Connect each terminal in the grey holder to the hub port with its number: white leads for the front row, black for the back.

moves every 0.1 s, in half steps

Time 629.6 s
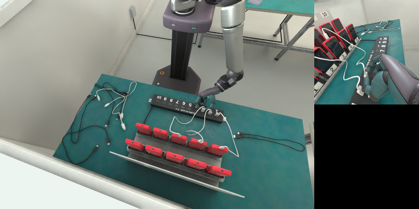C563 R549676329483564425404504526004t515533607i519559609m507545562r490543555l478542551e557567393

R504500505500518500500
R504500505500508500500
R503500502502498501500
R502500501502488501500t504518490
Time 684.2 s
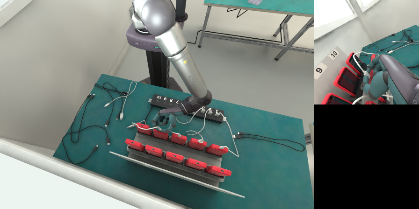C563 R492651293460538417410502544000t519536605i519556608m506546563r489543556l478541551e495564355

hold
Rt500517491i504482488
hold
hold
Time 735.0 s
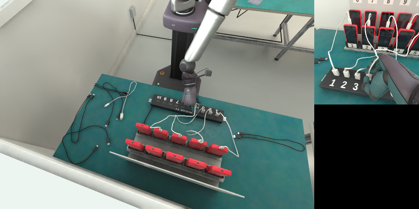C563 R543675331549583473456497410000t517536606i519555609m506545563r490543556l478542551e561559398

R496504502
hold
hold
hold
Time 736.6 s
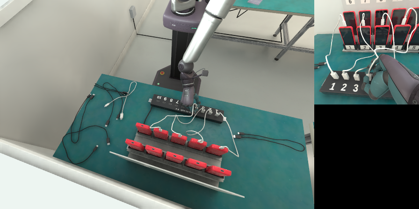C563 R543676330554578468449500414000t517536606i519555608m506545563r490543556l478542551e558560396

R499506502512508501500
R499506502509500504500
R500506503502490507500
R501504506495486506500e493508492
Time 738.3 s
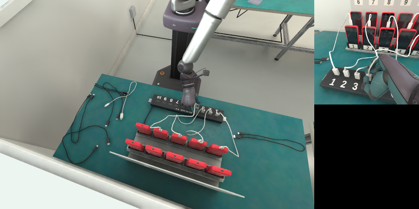C563 R543676331552580471458495409000t518536606i519555608m506545563r490543556l478542551e558560396

R495512506503520490500
R495512504507522490500
R495510504510520493500
R496508502512516497500
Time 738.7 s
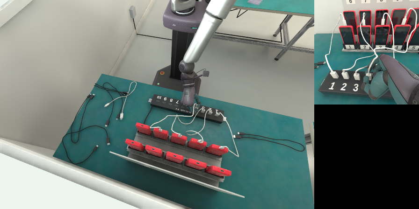C563 R543677330553578467449499414000t518536606i519555608m506545563r490543556l478542551e558560396

R496506502512508501500
R499506502511500506500
R499506504502490507500
R498506506495486506500
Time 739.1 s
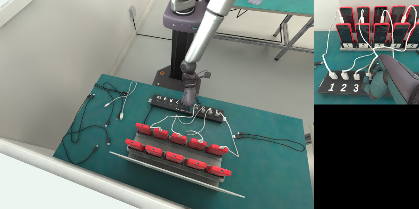C563 R543677330551581470447502415000t517537606i519555608m506545563r490543556l478542551e558558397

hold
R498506506496492502500
hold
hold
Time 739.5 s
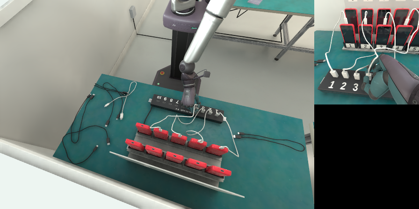C563 R543677330552581471452499412000t518536606i519555608m506545563r490543556l478542551e558560396

hold
hold
R498506506501494506500
R500508507501486508500
R500508507498484509500
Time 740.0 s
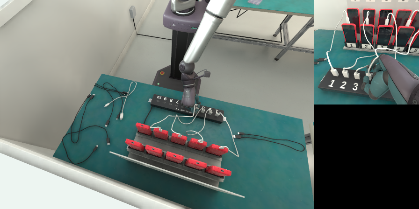C563 R543677330551582473456498410000t518536606i519555608m506545563r490543556l478542551e558560396

R498508509494486505500
R496510509493494500500
R494510508492502494500
R494512508494510491500
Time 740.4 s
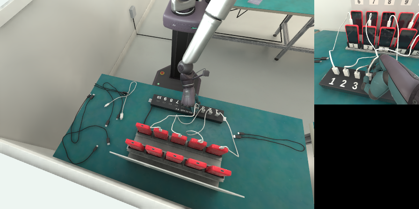C563 R543677331552580471459494409000t518536606i519555608m506545563r490543556l478542551e558561395

R494512508498516489500
R492512507504520488500
R494512505508522489500
R495510504512520491500
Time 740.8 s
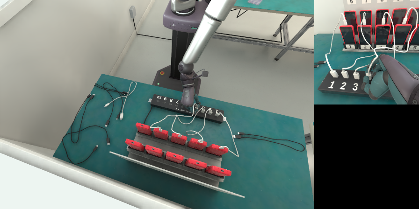C563 R543678330554578467450498413000t518536606i519555608m506545563r490543556l478542551e558562395

R495506504512516497500
R496506502513508502500
R498506503511500506500
R499506504504490508500
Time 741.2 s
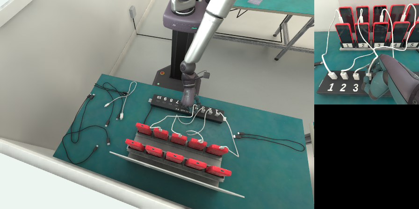C563 R543678330552580469447502415000t517536606i519555609m506545563r490543556l478542551e558559396

R500504507495486506500
R500504507494486505500
hold
R498504506
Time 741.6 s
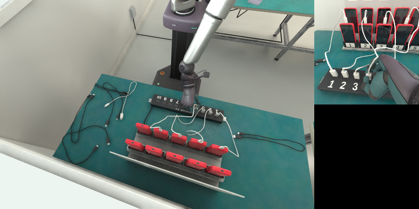C563 R543678330552580471452499412000t517536606i519555609m506545563r490543556l478542551e558560396

hold
hold
R496506505500496500500
R496506505503494500500
R496508505503500500500
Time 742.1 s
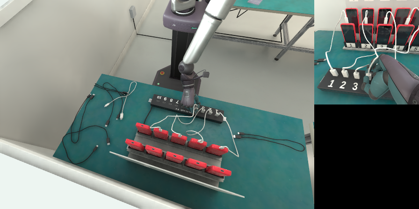C563 R543678330552580471454498411000t518536606i519555609m506545563r490543556l478542551e557561395

R498508506503506500500
R498510506502506501500
R498510506502500501500
hold
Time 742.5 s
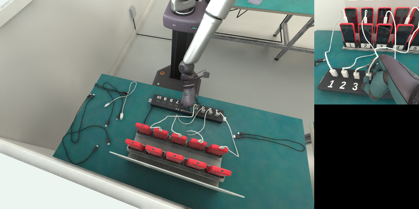C563 R543678330552580471453499412000t518536606i519555608m506545563r490543556l478542551e558561396

hold
R498510506501498498500
hold
hold
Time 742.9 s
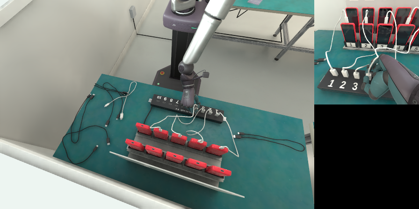C563 R543678330553580472454499411000t518536606i519555608m506545563r490543556l478542551e557561395

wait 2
R499504504
R500500503500500500500t502519488i503481487
R500498503t502514492i502487491m500499502r500499502l500499501
Rt500502498i500500497m500498507r500499504l501499502
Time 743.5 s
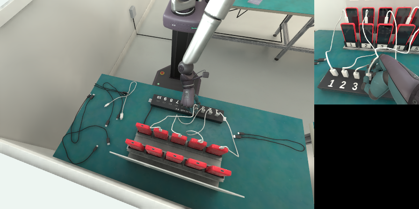C563 R543678330553580472454499411000t518536606i519555609m506545564r490542557l478541552e557560395

Rt500494501i499509499m500500508r501497507l501498507
Rt500492502i499510499m500500506r500498508
Rt500491503i498509501m500500505r500499505
Rt500497500i499503501r500500502l500499502
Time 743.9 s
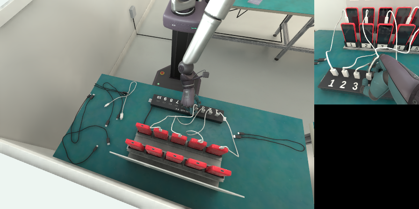C563 R543678331553580472454499411011t518528608i518565608m507544573r490540565l479540558e557560395

Rr500500501l500500501
R496498502i500499500m500500502l500500501
R486500505
R474500511m499500501
R465498514
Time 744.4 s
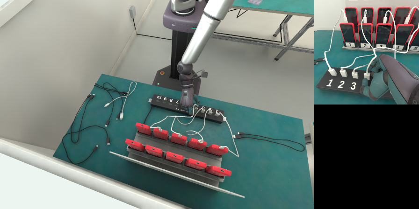C563 R541678331553580472454499411010t518529607i518565608m506543575r490540566l478539559e556561395

R463492517
R463486520
R465482527m500500499
R466476542
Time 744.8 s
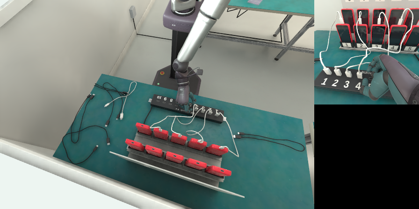C563 R536676334553580472454499411010t518529607i518565608m506543574r490540566l478539559e553559395

R470472557e481468513
R479464569
R490458574
R500450574
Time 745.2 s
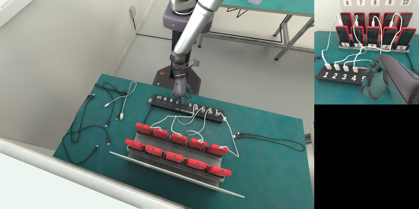C563 R533671344553580472454499411010t518529607i518565608m506543574r490540566l478539559e551554397

R505450571
R505462554
hold
hold
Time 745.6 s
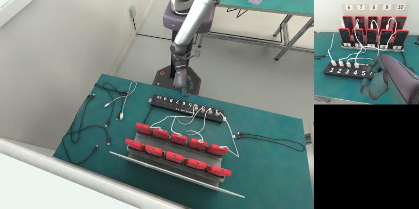C563 R534666351553580472454499411010t518529607i518565608m506543574r490540566l478539559e552547402

R501496506
hold
hold
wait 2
R500462507
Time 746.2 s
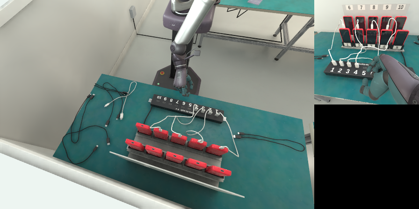C563 R534665352553580472454499411010t518529607i518565608m506543574r490540566l478539559e552547402

R502426514
R503394517
R504380518
R503378517
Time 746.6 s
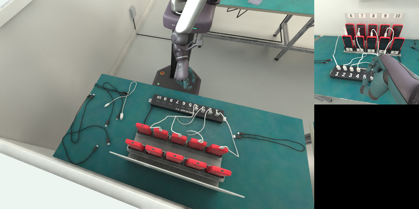C563 R535651353553580472454499411010t518529607i518565608m506543574r490540566l478539559e550535413

R502382514
R500412510
hold
hold
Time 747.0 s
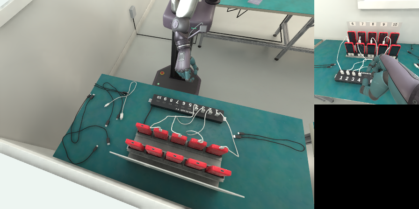C563 R535638355553580472454499411010t518529607i518565608m506543574r490540566l478539559e546523428

R498492503
hold
hold
B500499500
B500492500
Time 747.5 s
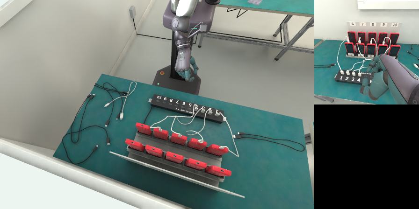C563 R535638355553580472454499411010t518529607i518565608m506543574r490540566l478539559e545522429

B500478500
B500461500
B500448500
B500442500
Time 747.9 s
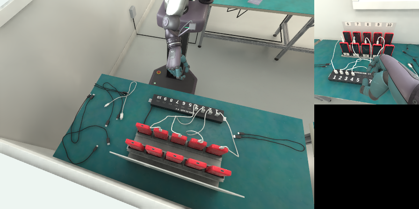C563 R522638359553580472454499411010t518529607i518565608m506543574r490540566l478539559e532522433

B500441500
B500446500
B500457500
B500472500
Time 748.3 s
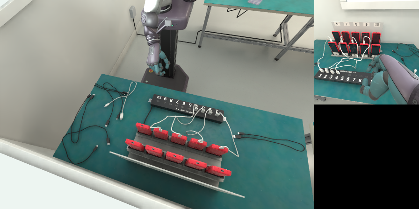C563 R500637365553580472454499411010t518529607i518565608m506543574r490540566l478539559e511523440

B500488500
hold
hold
hold
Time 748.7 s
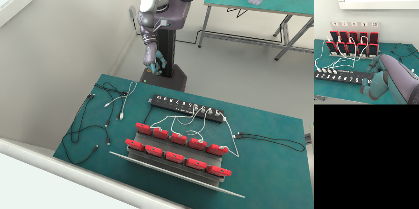C563 R498638366553580472454499411010t518529607i518565608m506543574r490540566l478539559e508523441

hold
hold
R499498502
R500498497499496502500
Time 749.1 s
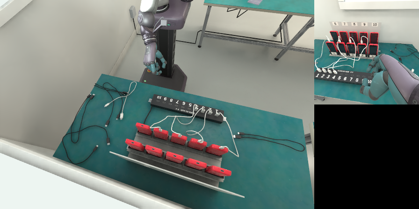C563 R498638366553580472454499411010t518529607i518565608m506543574r490540566l478539559e508523441

R501498486498490503500
R499498472496484505500e488510479
R496500458494476508500e479514467
R493500445492468511500e468518459
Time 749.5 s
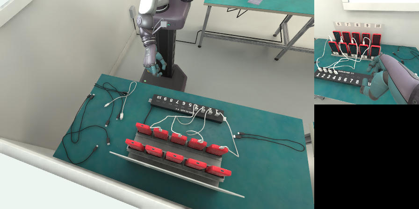C563 R498638363553581474460497408010t518529607i518565608m506543574r490540566l478539559e507524438

R490502436491460516500e460524450
R483502428490452517500e450528443
R474506424489448519500e438534439
R460508423489444519500e423540436
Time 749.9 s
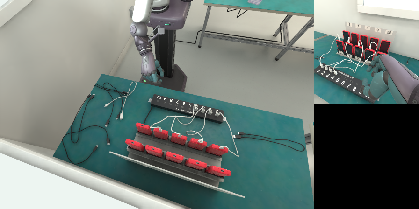C563 R496638352551584482483490402010t518529607i518565608m506543574r490540566l478539559e500527430

R444512424487442521500e409544438
R425512430486440522500e395550443
R406514436485440524500e382554451
R383514446485444527500e372556461
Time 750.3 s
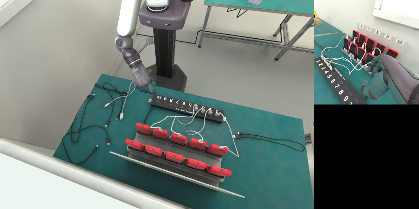C563 R487641341545589492515483403010t518529607i518565608m506543574r490540566l478539559e486535421

R362514455484448528500e366558473
R339512469483452530500e362560485
R323512481485456531500e360562498
R309510493486464532500e363562511
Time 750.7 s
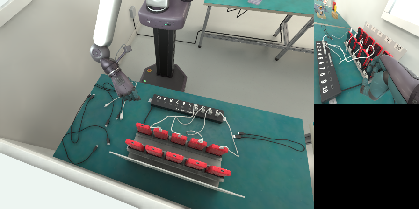C563 R464643335533594495543481412010t518529607i518565608m506543574r490540566l478539559e466543418

R302508506489470532500e370560521
R301506517490478530500e381558529
R309502526493482530500e392554535
R324502534494488528500e408548537
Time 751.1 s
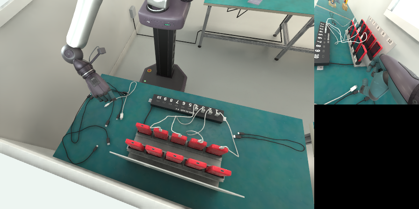C563 R434645336518598494558484420010t518529607i518565608m506543574r490540566l478539559e447552422

R344500537497492525500e424540536
R371500537497496520500e439534532
R403498530498498516500e454526526
R436498523e471518516
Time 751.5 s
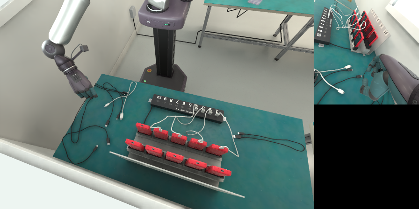C563 R412645341507599493563490423010t518529607i518565608m506543574r490540566l478539559e436557427

hold
hold
hold
hold
hold
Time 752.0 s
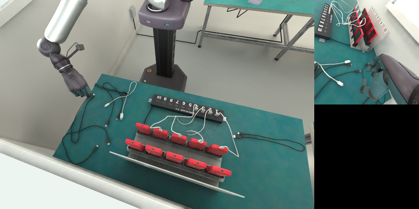C563 R408645342505600492563491423010t518529607i518565608m506543574r490540566l478539559e434558428

hold
hold
R504498501
hold
hold
R503498502
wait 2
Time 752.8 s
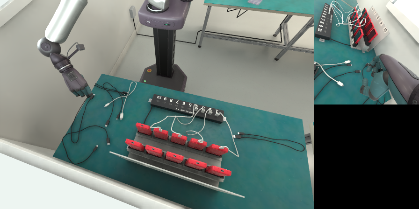C563 R408645342504600492563491423010t518529607i518565608m506543574r490540566l478539559e435558428

R502544501
R502592501
R502636501
R500648503
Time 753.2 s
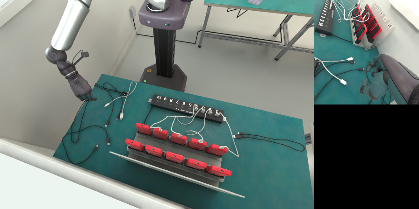C563 R408658342505600493563491423010t518529607i518565608m506543574r490540566l478539559e432563427

R500632503
R502606504499500502500
R503566502
R502534501
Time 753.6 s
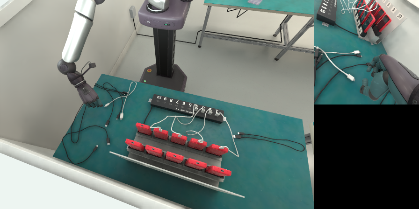C563 R408674342504600492563491423010t518529607i518565608m506543574r490540566l478539559e429575424

hold
hold
hold
hold
R515522513500504500500
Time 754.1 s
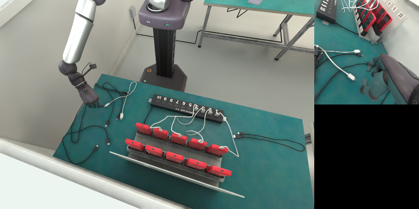C563 R408675342504600492563491423010t518529607i518565608m506543574r490540566l478539559e429576424

R526544522500508500500
R533566529500510500500
R531572525500510500500
R523568519
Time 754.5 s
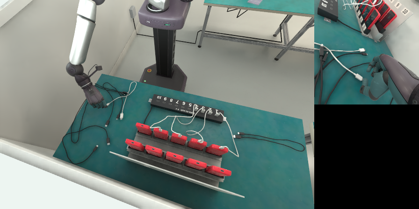C563 R412683345504600492560491420010t518529607i518565608m506543574r490540566l478539559e428576425

R514556511
R507536508
hold
hold
